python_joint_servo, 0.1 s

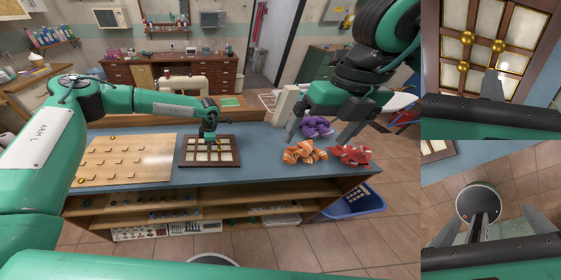R joints 120 54 -83 126 -57 104 -103, 383 -219 315, 0 0 -100, 0 -100 0, 110. L joints 101 19 -111 91 -80 72 -13, 598 39 42, 1 0 -100, -99 -14 -1, 0. Torso joints 595. Base. Camera 133 4 531, 73 5 -69, 6 -100 0
right.servo_j([2.091, 0.941, -1.444, 2.193, -0.987, 1.816, -1.796])
right.gripper.move(0.110)
left.servo_j([1.754, 0.331, -1.939, 1.588, -1.400, 1.261, -0.232])
left.gripper.move(0.000)
torso.move(0.595)
base.move(0.000, 0.000, 0.000)

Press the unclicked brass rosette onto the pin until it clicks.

right.servo_j([2.095, 0.940, -1.442, 2.190, -0.983, 1.819, -1.795])
left.servo_j([1.773, 0.341, -1.924, 1.597, -1.378, 1.285, -0.238])
left.gripper.move(0.034)
torso.move(0.594)
